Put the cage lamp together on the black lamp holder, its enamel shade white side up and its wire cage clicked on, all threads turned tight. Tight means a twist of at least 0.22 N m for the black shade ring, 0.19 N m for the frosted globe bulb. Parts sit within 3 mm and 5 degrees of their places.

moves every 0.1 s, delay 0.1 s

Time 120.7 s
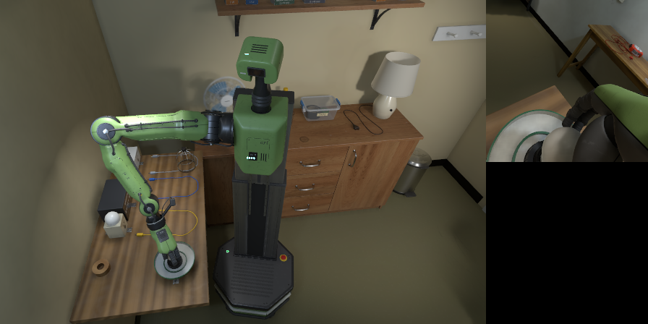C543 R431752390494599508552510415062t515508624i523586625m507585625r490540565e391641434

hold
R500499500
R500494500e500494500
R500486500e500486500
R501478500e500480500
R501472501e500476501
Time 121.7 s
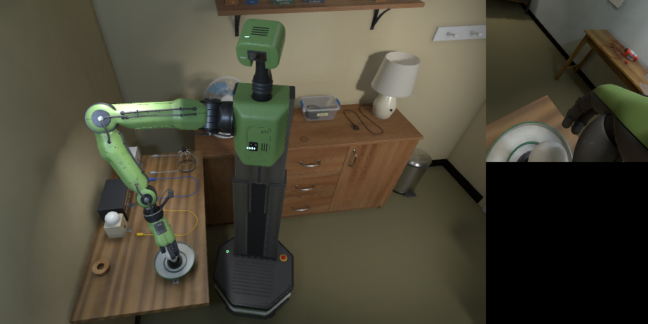C543 R432739389495600508552509415062t515508624i523586625m507585625r490540566e391628434

R498473502e500477500
R499475502e500477500
R499480502e500478500
R499488502e500487500
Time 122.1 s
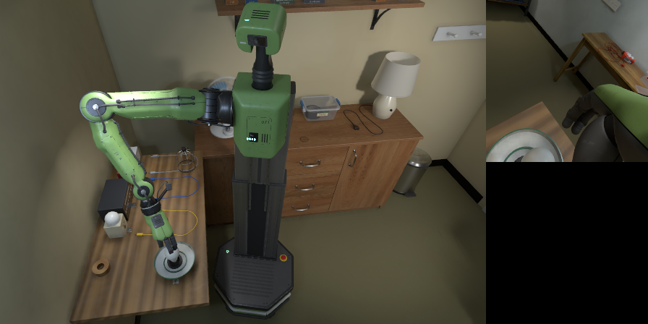C543 R432728389495600508552510415062t515508624i523586625m507585625r490540566e391616434

hold
hold
hold
hold
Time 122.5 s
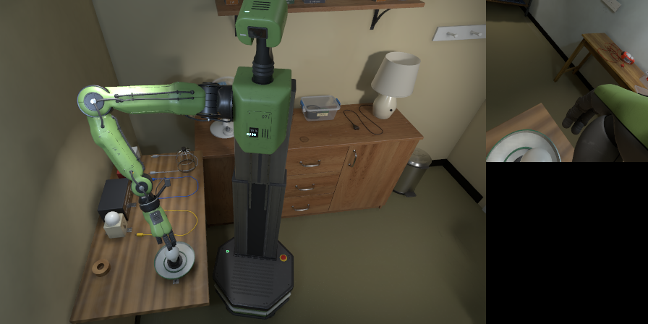C543 R431726390495599508552510415062t515508624i523586625m507585625r490540566e391615434

hold
Rt500499501i500501501m500499500
Rt500495501i498507501m499487496
Rt500487500i495514500m498470480
Rt500483499i493517498m499464463
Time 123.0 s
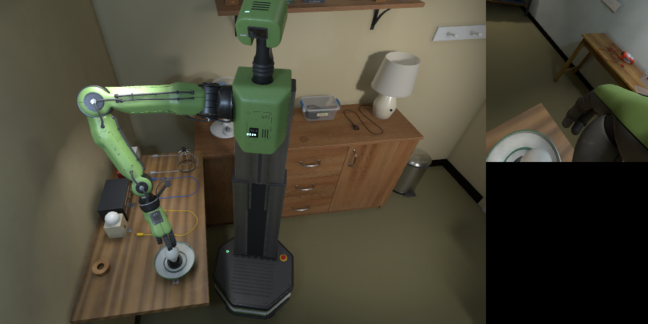C543 R431726390495599508552510415063t515507625i523588626m506582624r490540566e391615434

Rt500485498i494513497m501473460
hold
hold
Rm500499493
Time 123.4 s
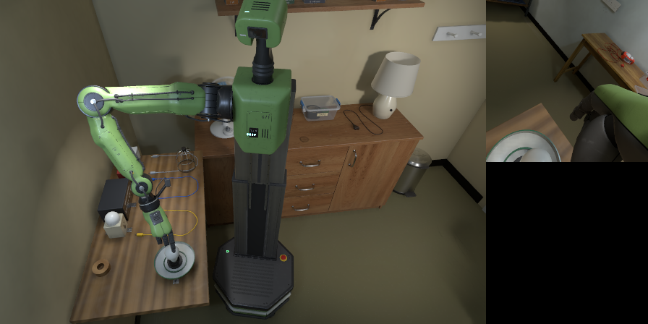C543 R431726390495599508552510415071t515489623i516605624m506544582r490540566e391615434

hold
Rm500500496
R500500500t501506502i500494502
R496505504501503496500t501516501i500482502
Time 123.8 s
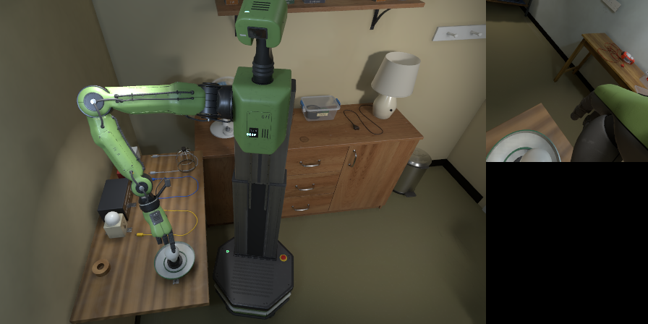C543 R431726390495599508552510415071t515488623i515606623m506544575r490540566e391615434

R490512510503506490500t500516501i499482502
R480520520505509483500i500487500
R470524531506512478500t500510500i500489500
R464524541506514475500t500513500i500489500
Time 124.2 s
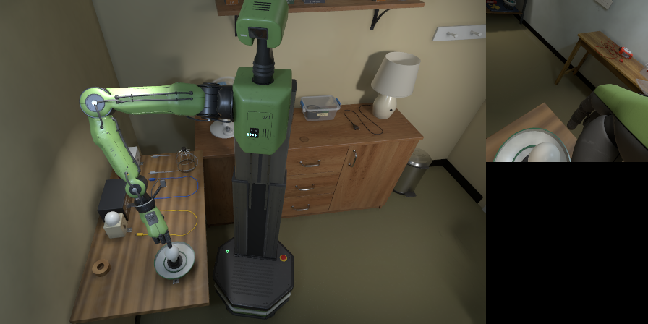C543 R428730394508599512547507412046t515504624i515588626m506544574r490540566e388621441

R463521550504514475500t500507500i500496500
R465517556502514476500t500500499i500499500
R467512559501514479500t500502500i500498500
R470508562500514481500
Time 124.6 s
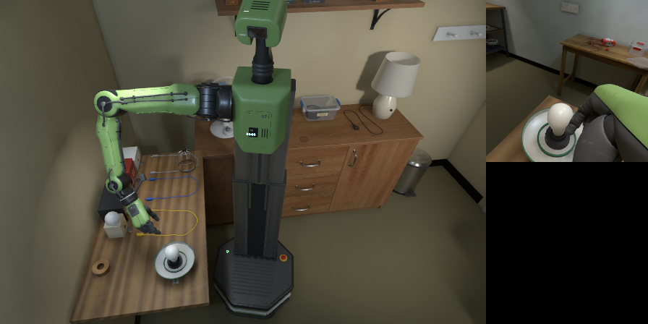C543 R414739413544589513530499405033t515513624i515580626m506544574r490540566e387635465

R473506564499514484500t500504500i500497500
R478504565499514486500t500507499i500493499
R481502566498514488500t500501500i500499500
R485500567498513490500t500501500
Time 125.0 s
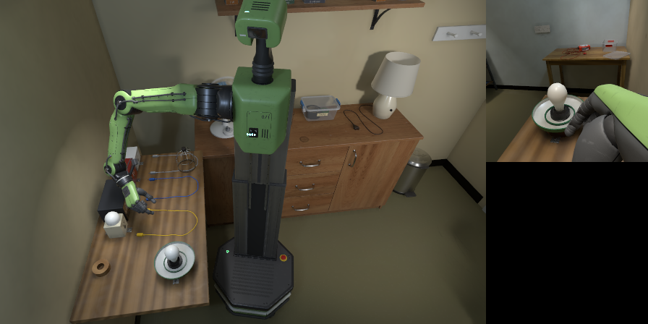C543 R403741439566575500508493401028t515517624i515576625m506544574r490540566e393646485

R488499568499512492500
R491497568500512494500
R494495568501512495500
R498493567502511497500
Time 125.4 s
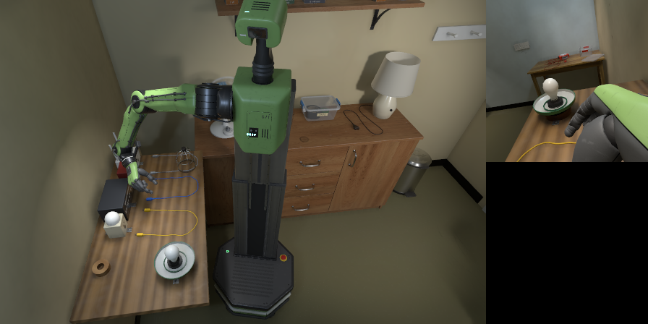C543 R397741466573567486488491401027t515518624i515576626m506544574r490540566e403655499

R501492567503511498500
R503490565504510500500
R505488560505509501500
R506489547505506501500
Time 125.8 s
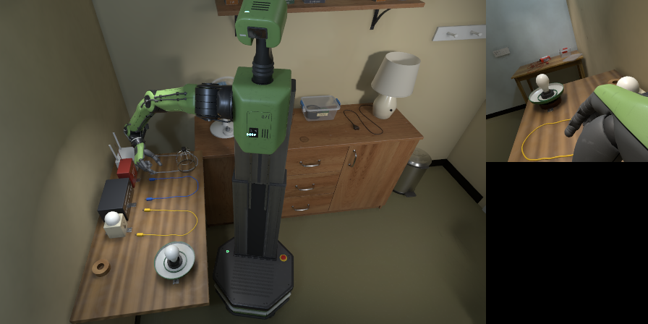C543 R396738494572565476472495404027t515518624i515576626m506544574r490540566e411660508

R505491532504504501500
R503495516
hold
hold
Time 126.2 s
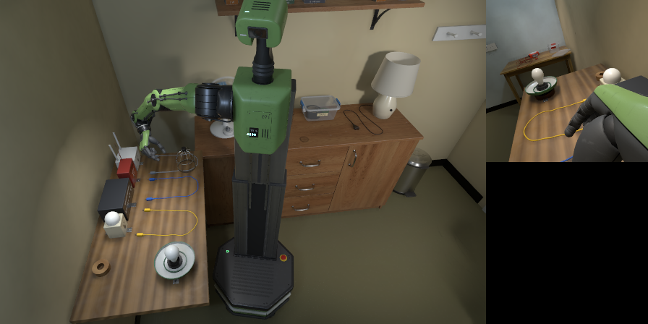C543 R398734509569568475466499406027t515518624i515576626m506544574r490540566e415661512

hold
hold
hold
B500500497
B500500486
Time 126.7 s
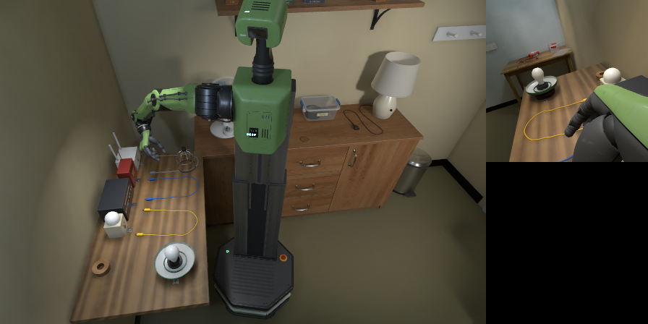C543 R398734509569568475466500406027t515518624i515576626m506544574r490540566e415660512

B500500468
R501499502 B500500450
B500500438
B500500433
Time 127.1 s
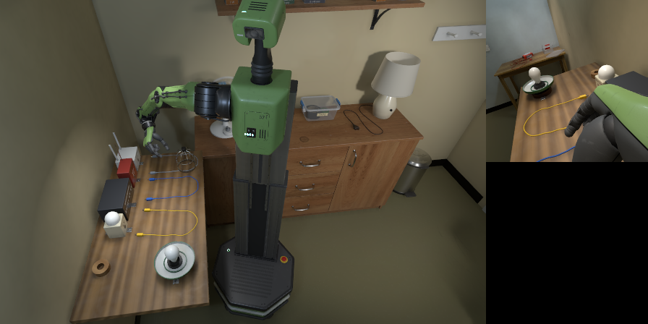C543 R401734517567568470459500409027t515518624i515576626m506544574r490540566e419660520

B500500435
B500500443
B500500457
B500500476
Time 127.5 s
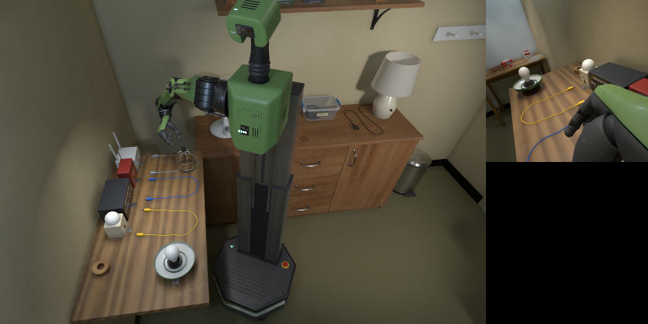C543 R412734538560568458443500418027t515518624i515576626m506544574r490540566e430660537

hold
R499500498
hold
hold
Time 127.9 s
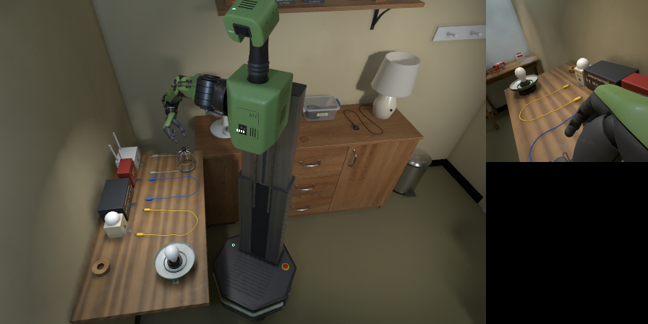C543 R415734542559568455440500420027t515518624i515576626m506544574r490540566e433660541

hold
hold
R500506500500504500500
R500512500500508500500
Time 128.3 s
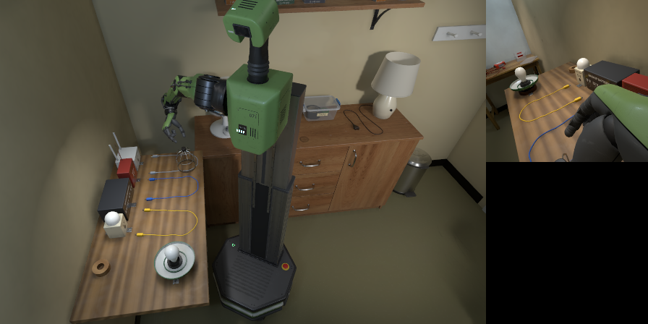C543 R415734542559568455440500420027t515518624i515576626m506544574r490540566e433660540

R502515500501509500500
R503514501501508500500
R503510501
hold
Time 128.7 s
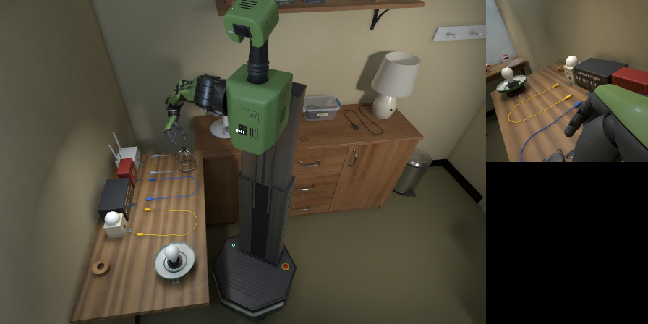C543 R415740542553568450431500427027t515518624i515576626m506544574r490540566e436666539

hold
hold
R503507495500501500500t500503500i500497500
R507513491500503500500t500505500i500494499m500500499r500500499
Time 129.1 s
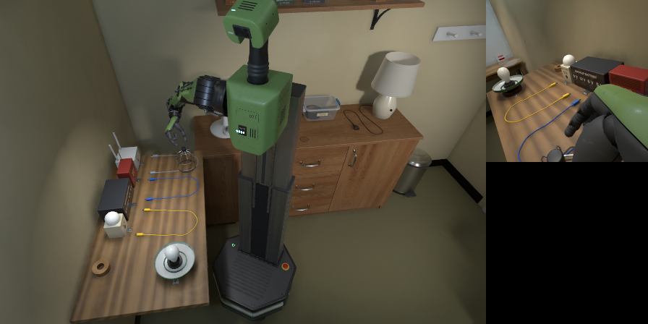C543 R415741542553568449430500428027t515518624i515576626m506544574r490540566e436667539

R510517490t500502500i500498500m499500500r499500500
R509515491500502501500t501507499i501492499m500500499r500500499
R505510495t500499500i500501500m500500501r500500501
R502503498500501500500
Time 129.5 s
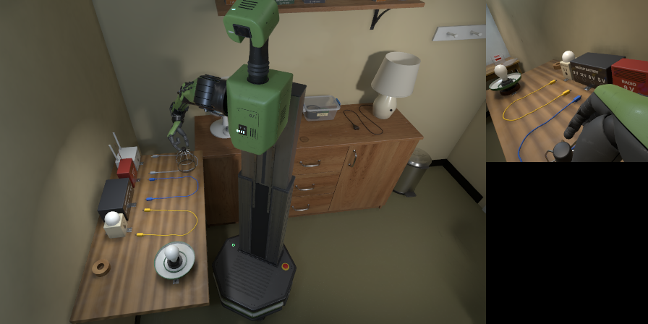C543 R419747539551568447428500430021t515522624i515572625m506543574r490540566e439669539

R500500500
Rt500503500i500497500
Rt500511500i500489500
Rt500511500
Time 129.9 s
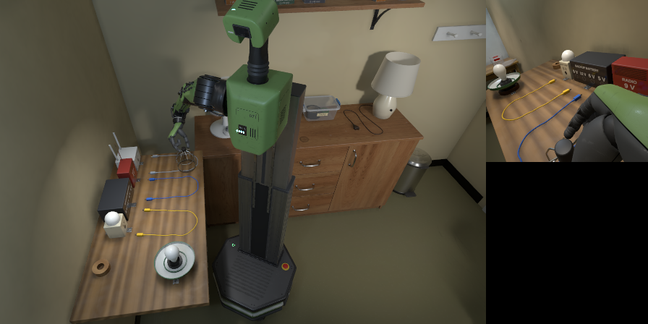C543 R419748538551568447428500431021t515521624i515572625m506543574r490540566e440669539

Rt500502500i500498500r500500499
Rt501508498i501492498m500500498r500500498
Rt501516495i502483494m500500497r500500497
R500499500t502521493i503479492r500500497
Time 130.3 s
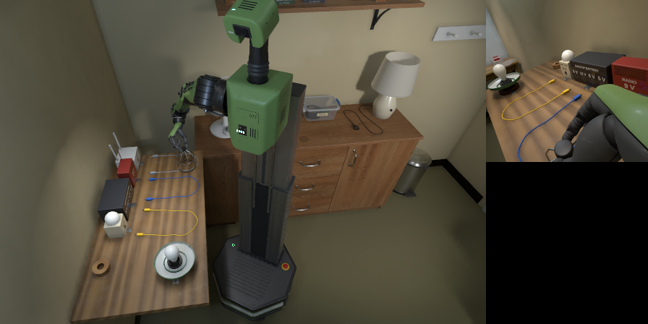C543 R419748538551568447428500431010t515529624i516565625m506544574r490540566e440669539

R500495500500497500500i503481493m500500497r500500497
R500490499500494500500t502522493i503480493m500500497r500500497
R499487499500492500500m500500497r500500497
R499488499500492500500t502521493m500500497r500500497
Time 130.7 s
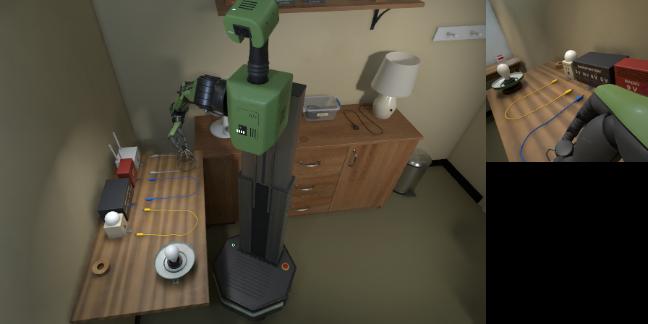C543 R419746538553568449430500428007t515530624i515563625m506544570r490540562e439667540

R500492499m500500497r500501497
hold
Ri504479492m500500497r500501498
hold
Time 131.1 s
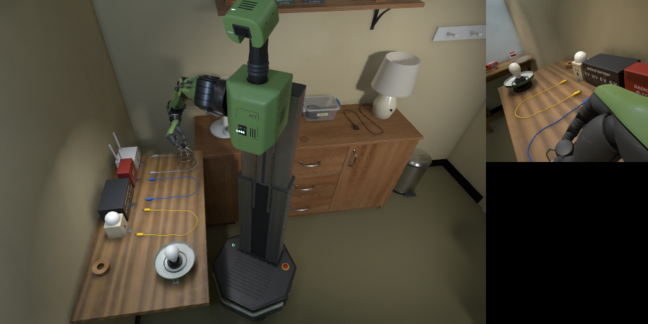C543 R419743538556568453436500423007t515531624i515563625m506544567r490541558e436663541

R499500498m500500497r500501498
R495499491499499499500
R489497481498497497500
R482496465496495494500m500501499r500501500
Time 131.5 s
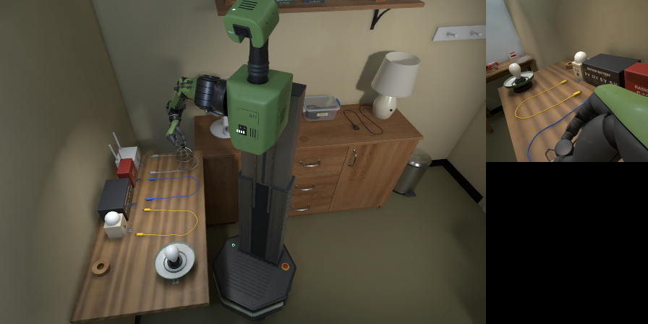C543 R418743537557567453436500423007t515531624i516563625m506544564r490542556e436663541

R476496451496494493500
R474497440496494492500
R476497436497494493500
R480498435499494495500
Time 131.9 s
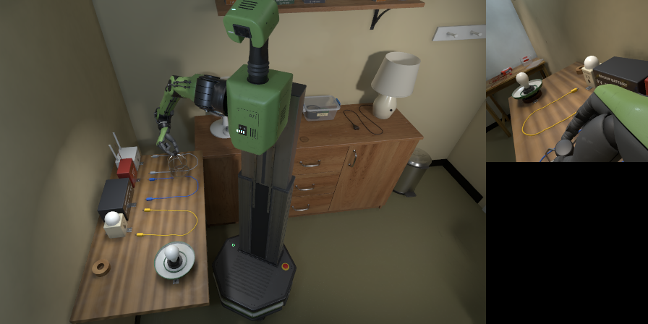C543 R410741518567559454443502418008t515531624i516563625m506545563r490543556e426659537

R483499434501495496500
R487500433502496497500
R489501433503497498500
R492501433503498500500
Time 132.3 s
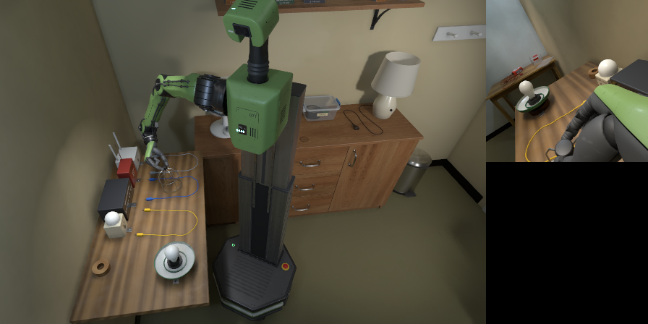C543 R404740491574554460450506414008t515531624i516563625m506545563r490543556e415654531

R494500433504500502500
R497500433504502503500t504520493
R500498433505503504500
R503497433505505506500
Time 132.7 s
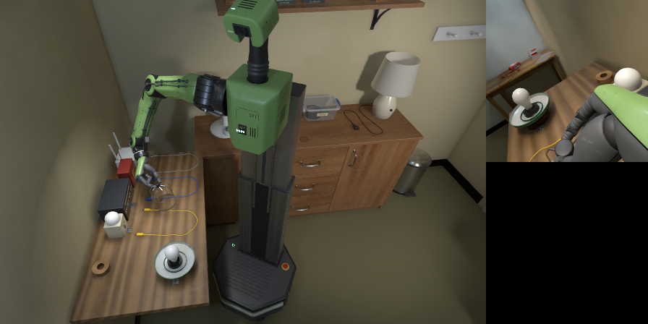C543 R401740463574557464450510414008t515531624i516563625m506545563r490543556e407651524

R504494434504507508500
R506490436503510509500
R508485439503512509500
R510481443502514510500
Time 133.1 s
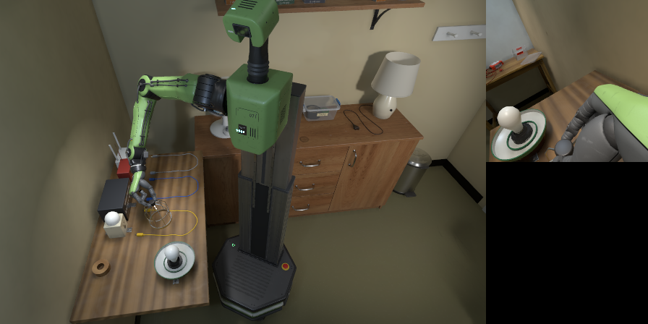C543 R403738436565566461442510419008t516531624i516563625m506545563r490543556e403650518

R511476450500515511500
R512471456498516510500
R513466461497517509500
R515461465495519508500
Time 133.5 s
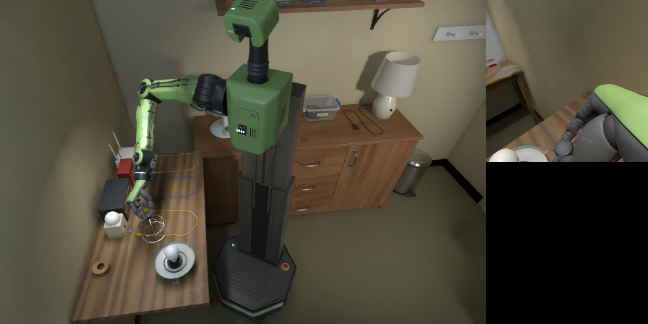C543 R407728414546574450426501433008t516531624i516563625m506545563r490543556e404655517

R517459468494520506500
R521462473493519503500
R526467475493517499500
R531479478495513496500
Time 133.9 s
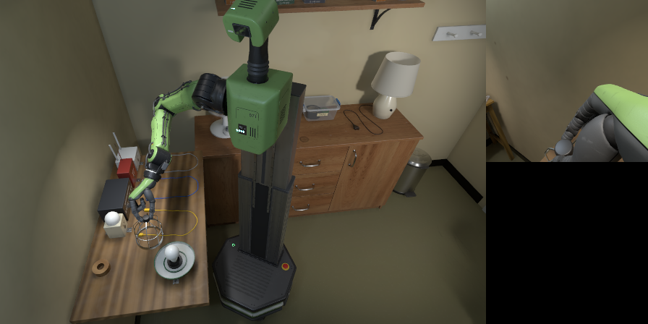C543 R413712401524572435411490455008t516531624i516563625m506545563r490543556e417676517

R534491480497509493500
R532512483500504492500
R528533488502500493500
R518551494502498496500
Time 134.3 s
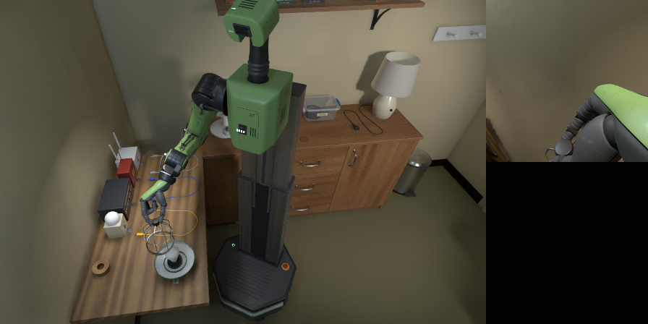C543 R426707392520567429405495469008t516531624i516563625m506545563r490543556e449703504

R508558499501497498500
R502552501
R500538501
R500520500
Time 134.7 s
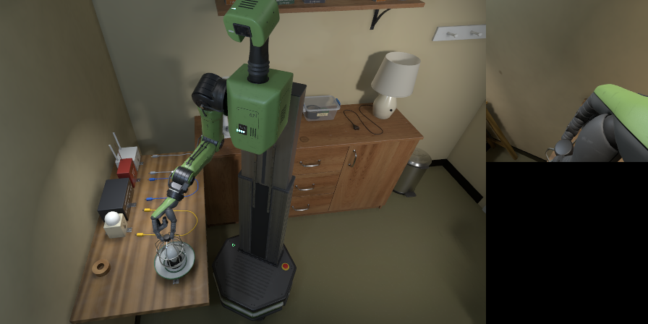C543 R431729391524568431406499466008t516531624i516563625m506545563r490543556e464706503

R500508500
hold
hold
hold
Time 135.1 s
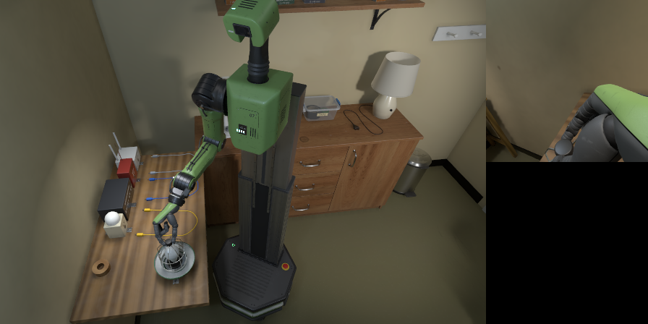C543 R431734391525568431406499466008t516531624i516563625m506545563r490543556e466706503

hold
hold
hold
hold
R501503499501500500500
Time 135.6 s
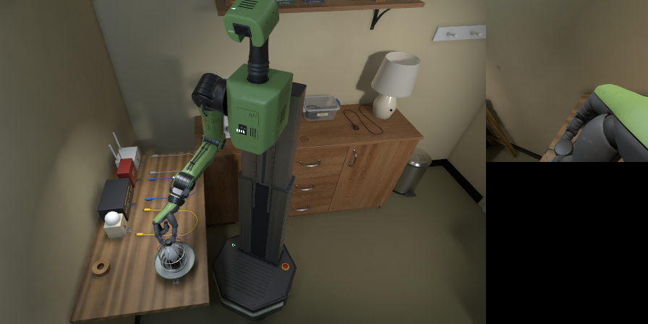C543 R431734391525568431406500466008t516531624i516563625m506545563r490543556e466706503

R502507499502500500500
R502509499
R501509500
hold
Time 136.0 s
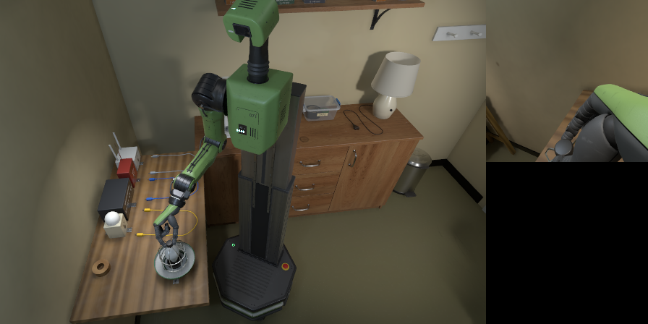C543 R431737390525569432406500466008t516531624i516563625m506545563r490543556e467707502

hold
hold
R500497500
R500495500
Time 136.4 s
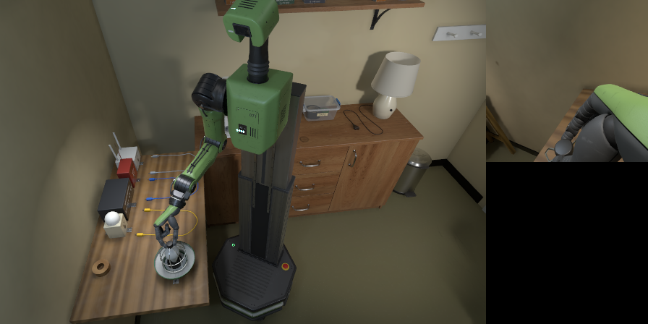C543 R431738391525569432406500466008t516531624i516563625m506545563r490543556e467707502

R500498500
R500503500
R501504500
hold
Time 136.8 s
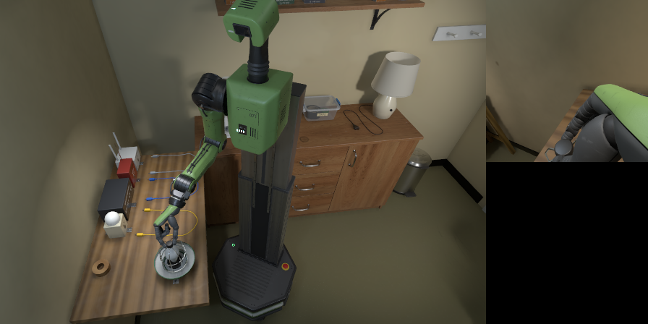C543 R431738391525569432406500466008t516531624i516563625m506545563r490543556e467707502

hold
R500500500
R500501500
R500504501
R500507502
R500509503
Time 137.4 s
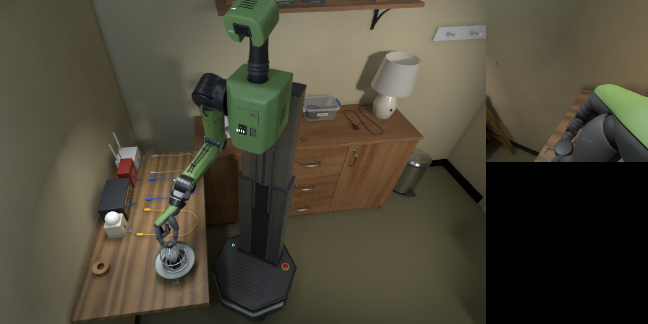C543 R432738391525569432406500466008t517531624i517563625m506545563r490543556e467707502

R500511503
R499512502502500499500
R499513502
hold
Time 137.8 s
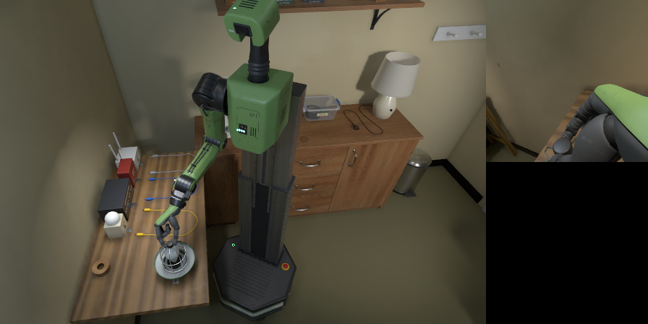C543 R432739391525568431406499465007t519531624i517563625m506545563r490543556e467706503

hold
hold
hold
R497511500
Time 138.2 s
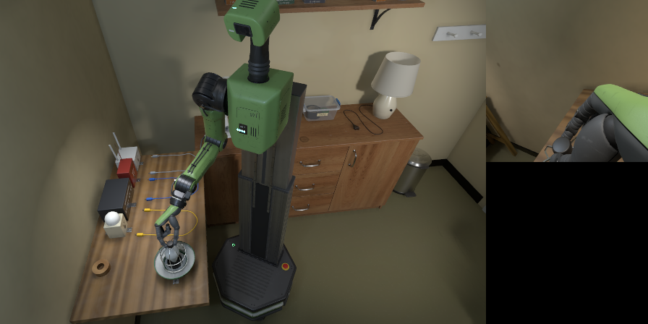C543 R432739391525568431406499465007t520532624i517564625m506545563r490543556e467706503

R496511500
R496511499
hold
hold
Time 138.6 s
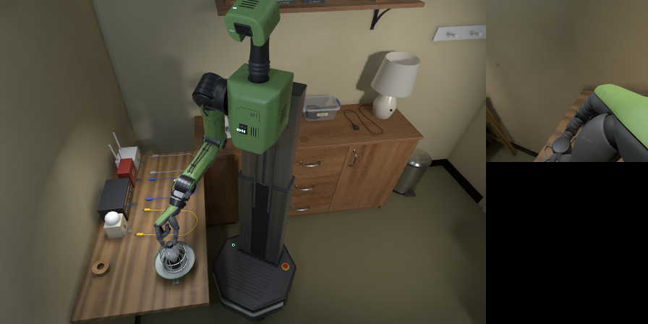C543 R431739391525568431406499466008t520531624i517563625m506545563r490543556e467707503

R496511500
hold
R497510500t497518494i501482493
R498507499t496513496i500487496
